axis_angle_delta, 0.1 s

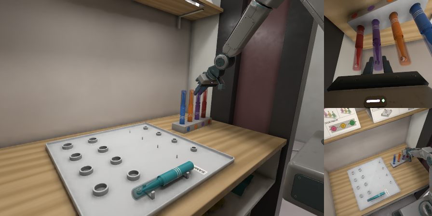R 664 -124 183, 68 -14 -72, 19 98 0, 25. Base. Camera 102 627 284, 73 -65 -21, -66 -75 3

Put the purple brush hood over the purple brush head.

position: -0.1 0.0 -1.1; gripper: 0.0
base: 0.0 0.0 0.0
